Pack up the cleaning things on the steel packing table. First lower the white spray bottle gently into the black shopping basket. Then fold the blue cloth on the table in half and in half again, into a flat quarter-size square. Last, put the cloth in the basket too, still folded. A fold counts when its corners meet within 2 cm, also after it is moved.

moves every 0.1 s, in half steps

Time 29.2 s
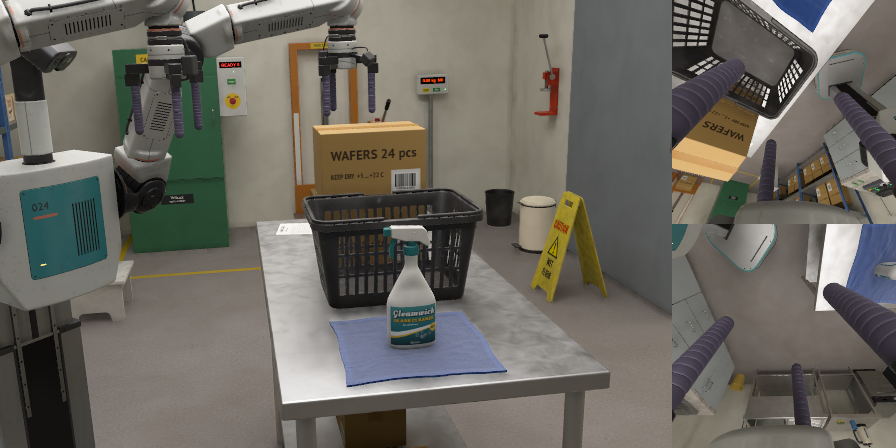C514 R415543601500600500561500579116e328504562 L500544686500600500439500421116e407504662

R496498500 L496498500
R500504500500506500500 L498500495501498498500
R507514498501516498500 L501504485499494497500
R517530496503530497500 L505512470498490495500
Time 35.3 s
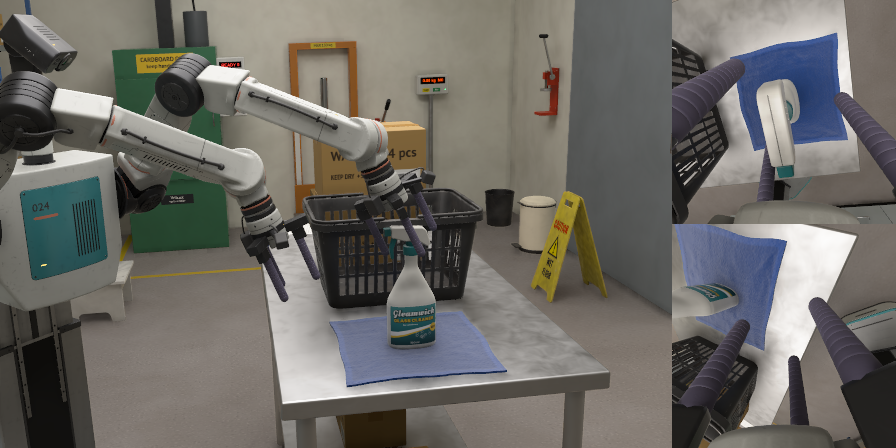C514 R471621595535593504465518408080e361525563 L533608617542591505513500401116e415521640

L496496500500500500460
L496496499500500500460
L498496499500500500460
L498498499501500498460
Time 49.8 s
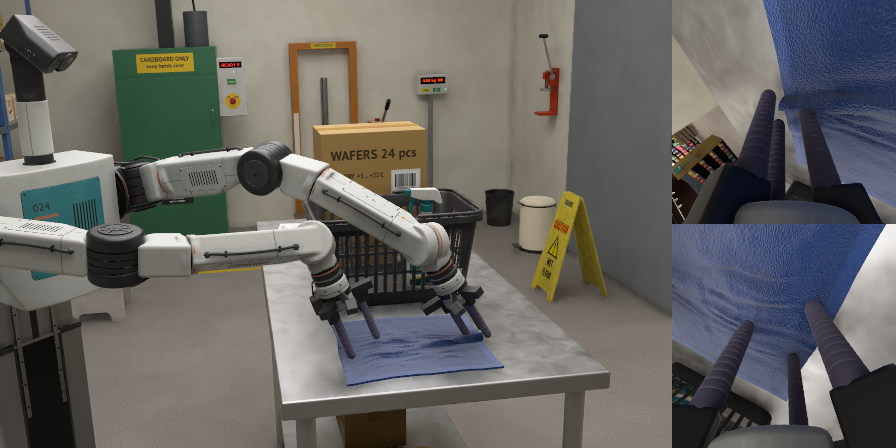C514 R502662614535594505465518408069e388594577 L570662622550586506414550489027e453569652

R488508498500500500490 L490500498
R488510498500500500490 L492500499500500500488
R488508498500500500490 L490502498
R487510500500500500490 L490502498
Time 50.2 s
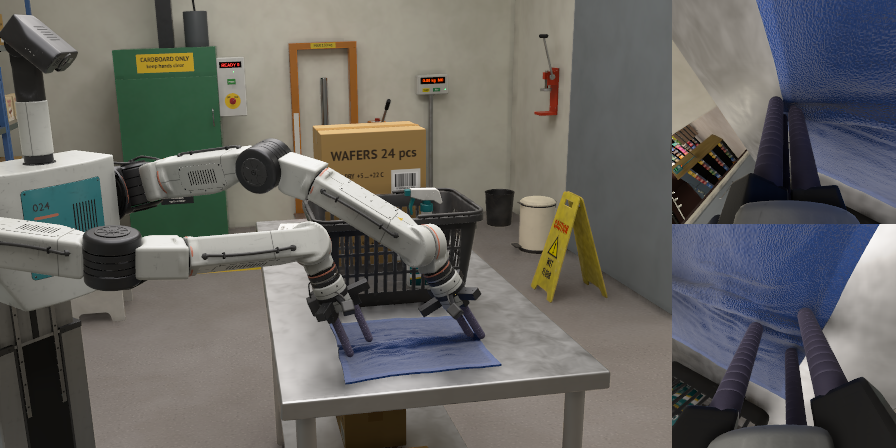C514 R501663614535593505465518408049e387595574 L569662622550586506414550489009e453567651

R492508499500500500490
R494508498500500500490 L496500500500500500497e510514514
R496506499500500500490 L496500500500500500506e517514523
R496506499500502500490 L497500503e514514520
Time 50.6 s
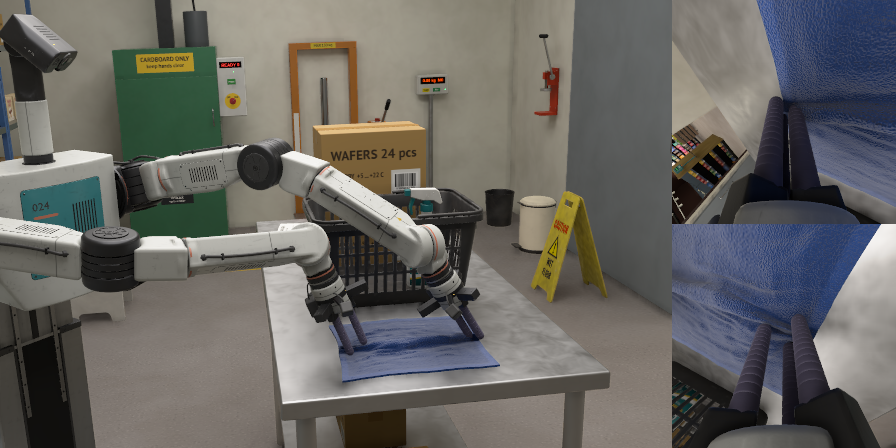C514 R500663613535593505465518408028e387595573 L569662622550586506414550489009e454566654

R497506501500500500490 Le512516519
R496504500500500500490 L496500500
R496504499500500500490 Le514520520
R496504499500500500491
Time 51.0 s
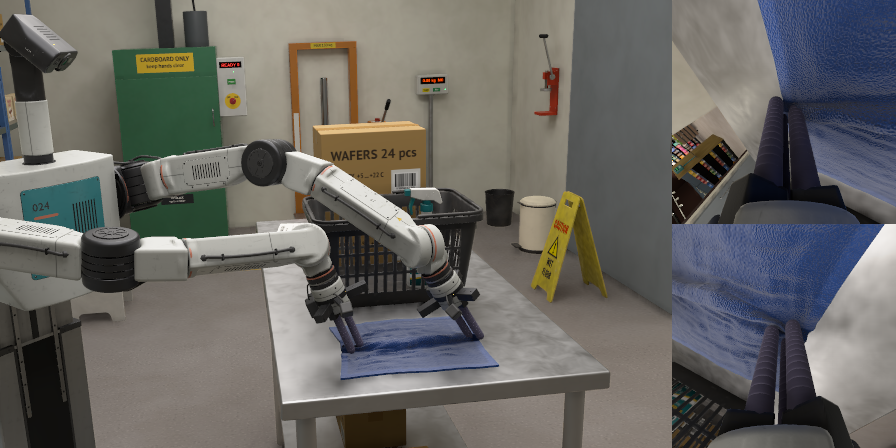C514 R500663613535593505464518408012e387595573 L569662622550586506414550489009e455567658

R497502501500500500496 Le514522520
hold
R496502500500500500497 Le512524519
hold
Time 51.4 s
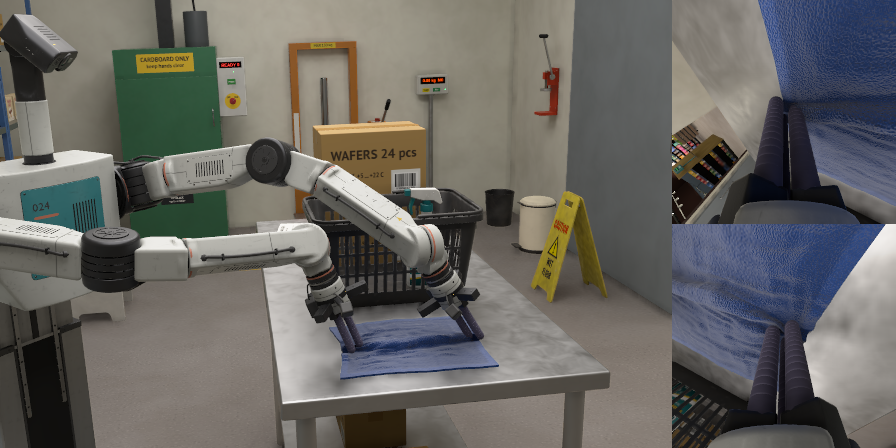C514 R500663614535593505465518408010e387595573 L569662622550586506414550489009e457568662

Le510524519
Le511526521
Le513530518
Le509528516
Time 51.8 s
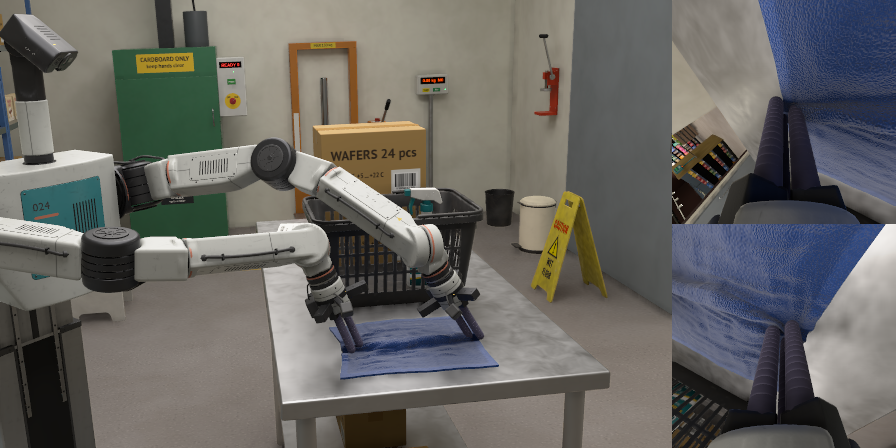C514 R500663614535593505464518408010e387595573 L569662622550586506414550489009e459570667

Le510530512
R496502499500500500495 L496500500500500500490e506526513
L496500500
R494502500 L495500502
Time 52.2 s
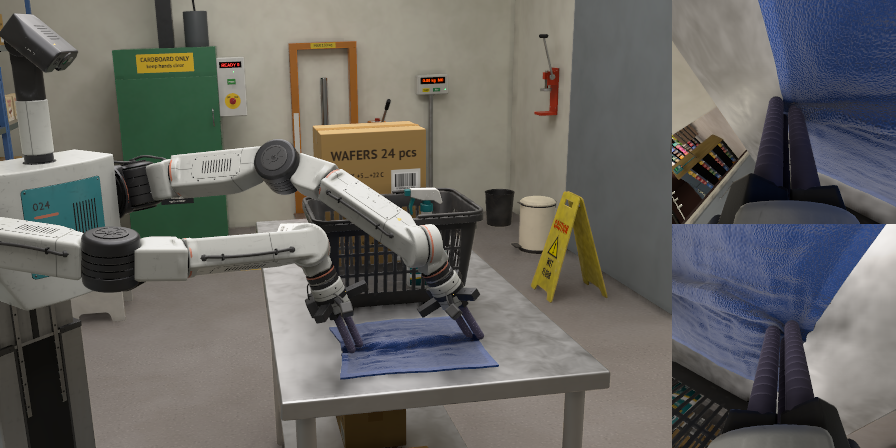C514 R500663613536593505465518408010e386595573 L569662622550586506414550489009e460572670

R494494500 L493492502
R494482500 L493480502
R489460500e500490496 L491458501
R479438499 L483436500
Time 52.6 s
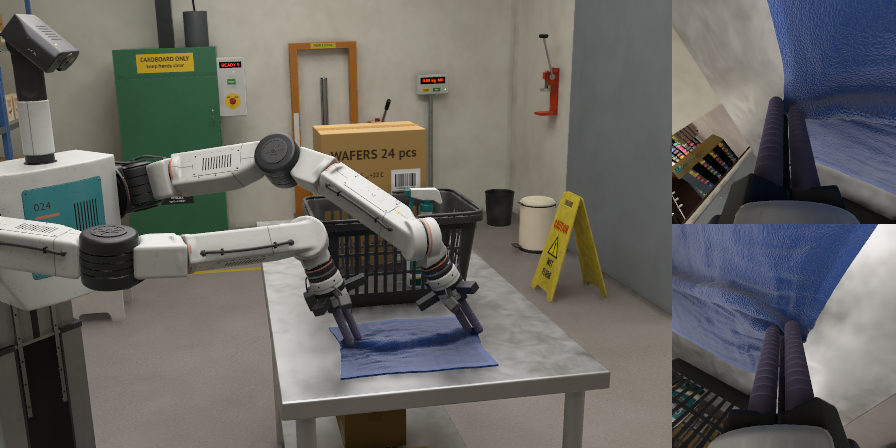C514 R499658614536593505465518408010e386593571 L568657622550586506414550489009e460568672

R468422494 L471418498
R460412494 L463410497
R457410490497496501500 L457410501499496502500
R456414486496492500500 L453412506496492500500e485444529
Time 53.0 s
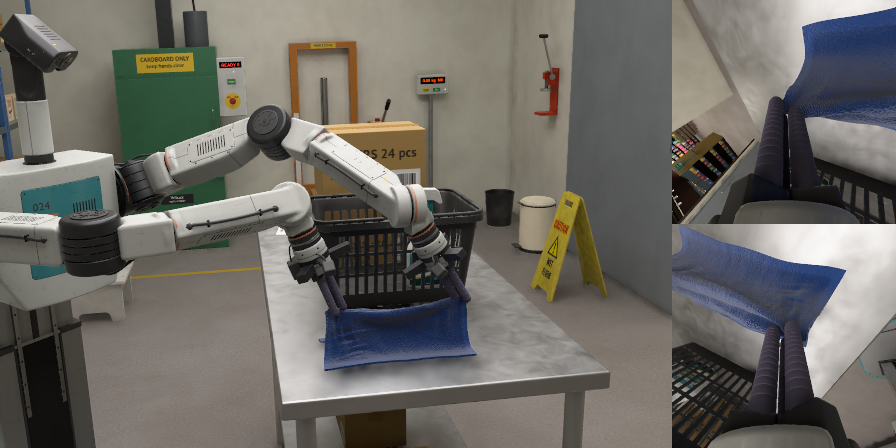C514 R491639611536593504467517407010e383583561 L560638621550586506415550487009e457552677

R455418477494484500500 L449418515492484499500e480442535
R455422466488476498500 L445422527490476498500e474438535
R458432459484470496500 L441430533486468497500e470438534
R466446455482464496500 L439442537483462494500e467440532
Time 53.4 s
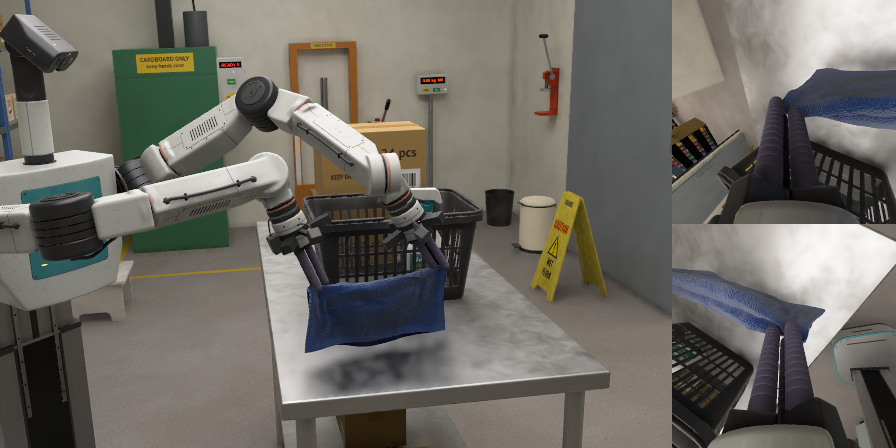C514 R483625605538593502482510402010e377572549 L550624626551586507419551470009e450537687

R481462453479460492500 L443462543480458490500
R496476454479458488500 L446476546478456490500
R504486455478456485500 L446486546479456488500
R509490454478456485500 L445490544480454486500e458452499
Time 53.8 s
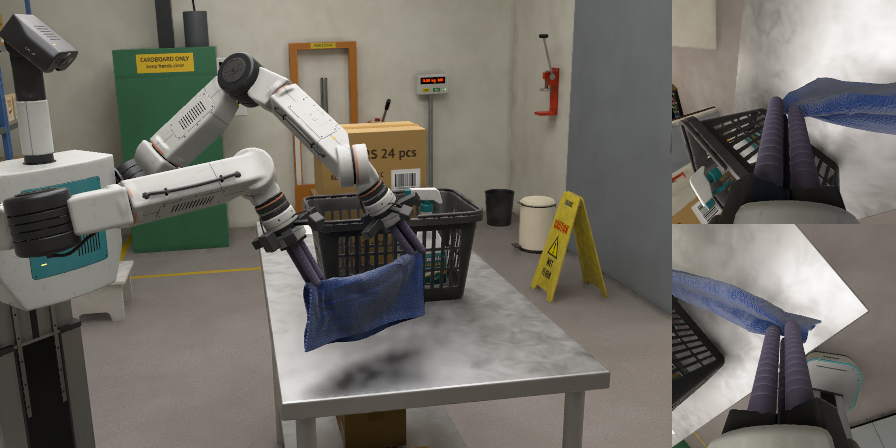C514 R482619594546589501518491402010e370569541 L537618637557582511442549435009e440523694

R516492457479456482500 L446492542480454484500e456456486
R525494462481456478500 L447494538482454480500e452456467
R532496467482456478500 L448496536484454479500e451460448
R538500472485454477500 L447500534485454477500e452466433
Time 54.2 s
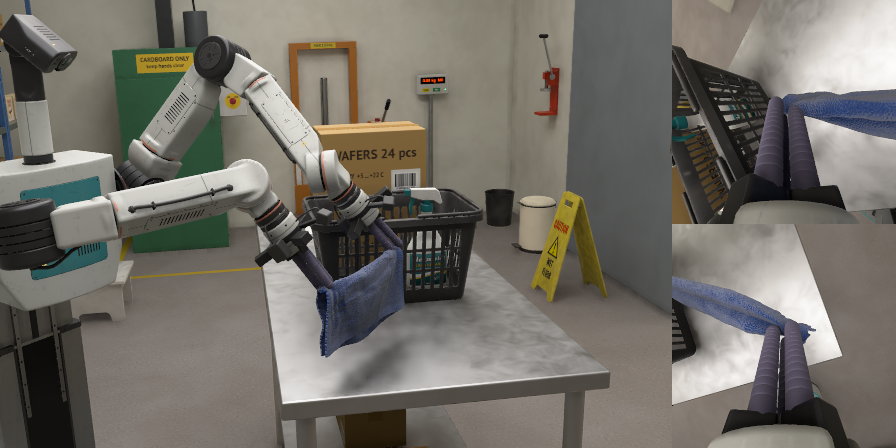C514 R489618586558581506547473416010e366572535 L525617645563575520475544414009e428512688

R546504474488454476500 L448504530487452478500
R551508478491454478500 L450506526491452479500
R552510485495458479500e509540505 L454510519494456481500
R550512491496462482500e517526517 L460512515497460484500e481510418
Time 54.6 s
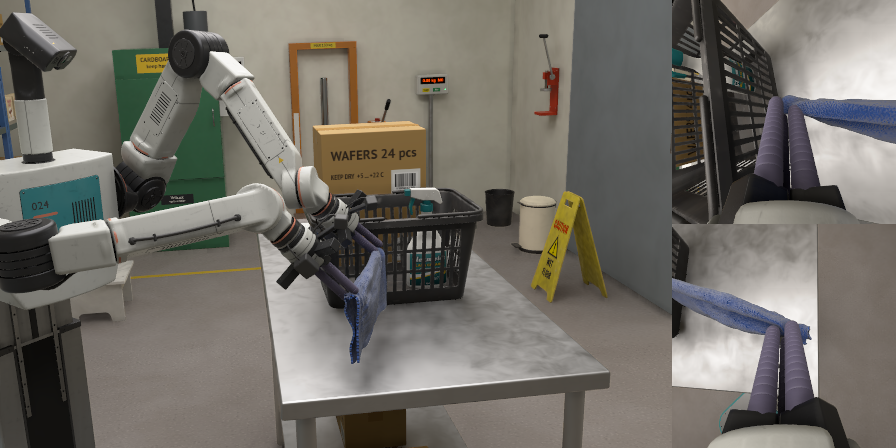C514 R501620582565572523567460437010e366580534 L515619650565566537512539409009e418507670

R548514497497466486500e526520529 L464514510498464489500e495512462
R544514502498468489500e532524540 L469514510499468491500e494524442
R544508503499470491500 L473512509499470491500
R539510499499474491500 L473512503500472494500
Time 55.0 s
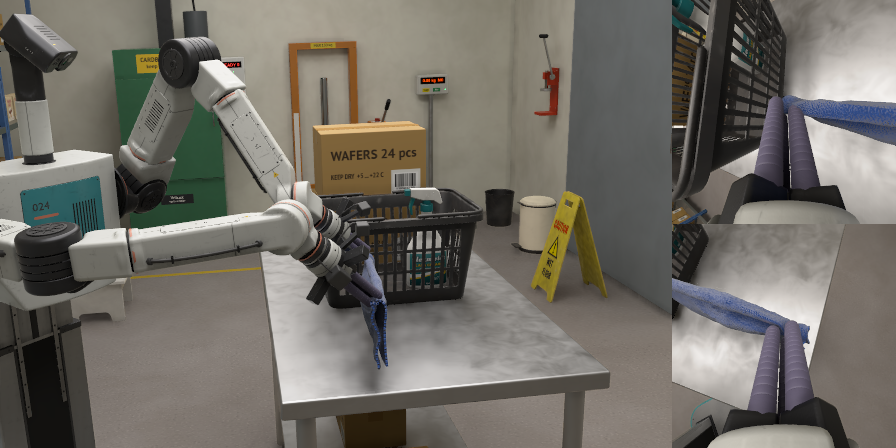C514 R511624582563568538577454455009e372584541 L509623652559562552537536414009e414510657

R530512499499478491500 L476508502500476496500e494524449
R521508501500484494500 L482506502500484496500e496520460
L489502502501492498500
hold
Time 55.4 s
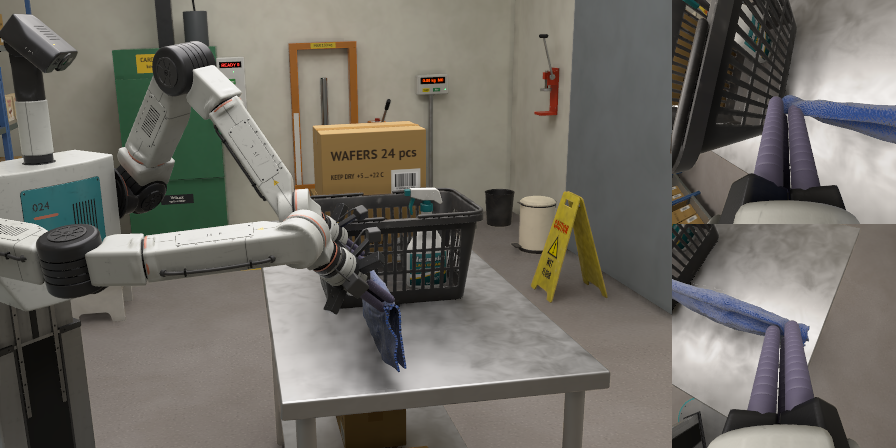C514 R516626582561566544579452462009e378588550 L506624652554561557546536419009e413513649

R494496498498500499500
hold
hold
hold
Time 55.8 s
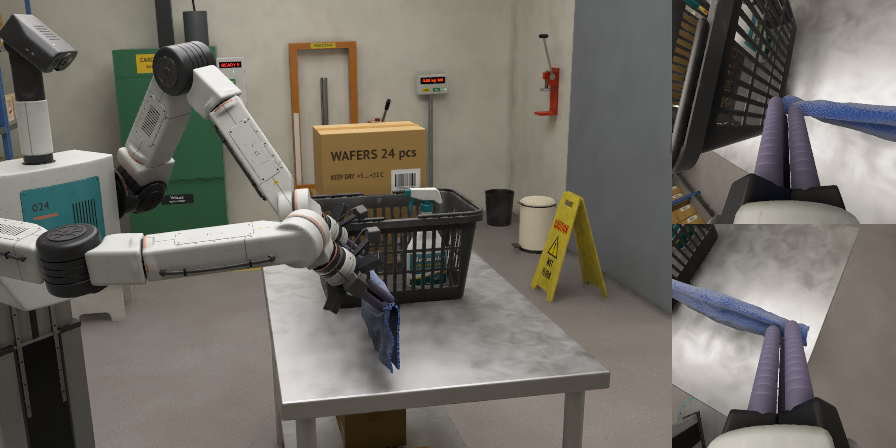C514 R516626582561566544579452462009e378588550 L506624652554561557546536418009e413513650

R482502497 L483502500
R465510497 L465510497
R443518492500500500500 L445518494500500500500
R427526490499500502500 L431526491499500502500
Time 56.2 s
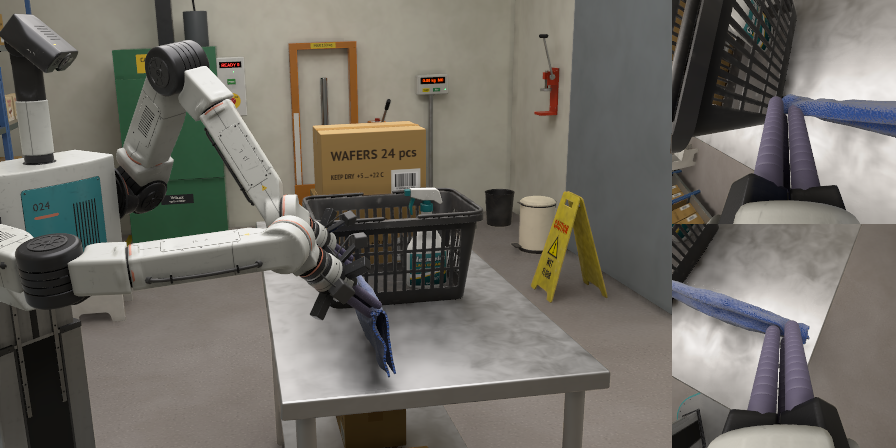C514 R508629581561566543579451462009e372589541 L498628651555561557545536418009e409513647

R419534489500498506500 L421532490500500506500e485502484
R414540491498498510500 L415538492498498510500e490504488
R415544492500500513500 L419544493498498510500e493506485
R422548492500500511500 L426546494498498510500e498512482
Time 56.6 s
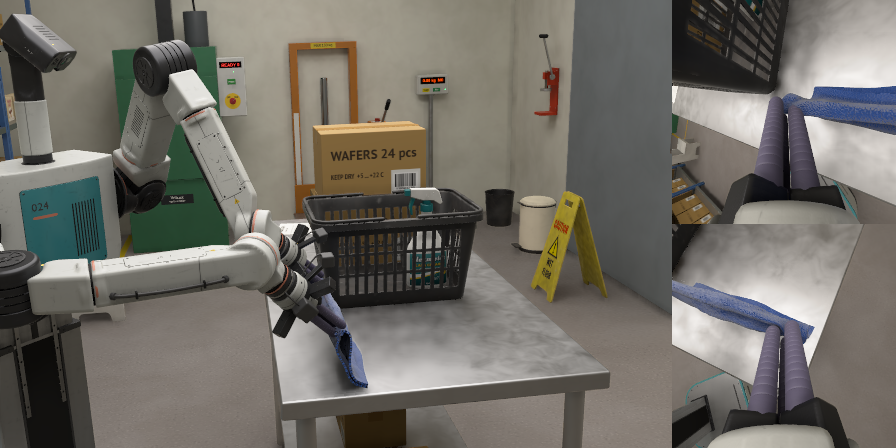C514 R490638578557570543582456462009e360592527 L481637649551565557543538418009e404512643

R430550493498498510500 L432546494498500510500e514514492
R434552494498498510500 L437548496499500508500e529516498
R440548495499500508500 L443548498499500508500e525520490
R444548496499500508500 L446548495499500508500e515524478
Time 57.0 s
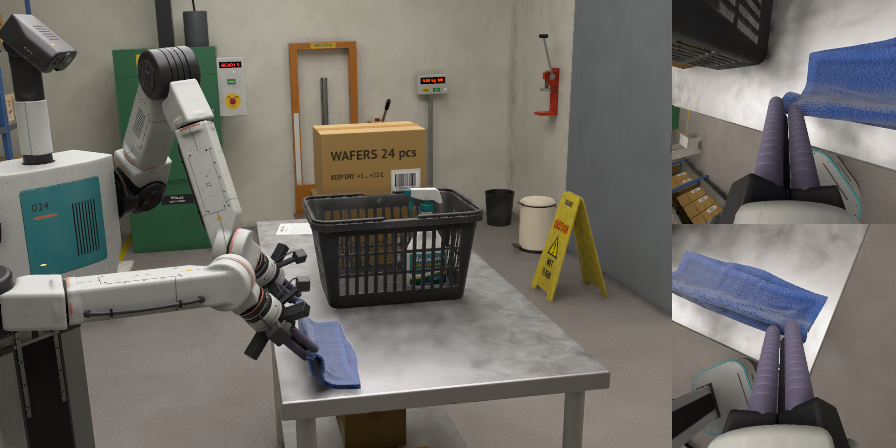C514 R477649577553574542584461463009e350595520 L467648647547568556541540418009e406515641

R448546496499500508500 L450544496500498506500e508524473
R453544495500500506500 L454542498500498506500e507524475
R461534496498500506500 L465534497e509520482
R473522498 L475522499499500504500e507514488
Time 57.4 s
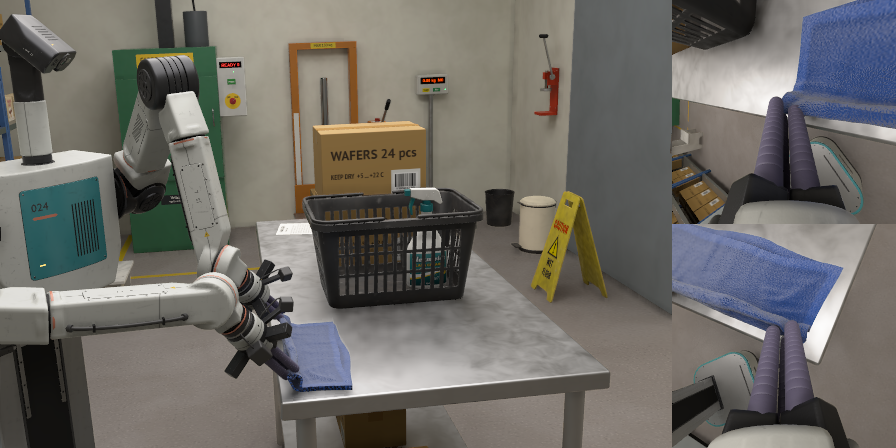C514 R468657576550576542586464463009e344598517 L459656646544570556540541418009e407519636

R485510499499500502500 L487510501e507508494
R495504502
hold
hold
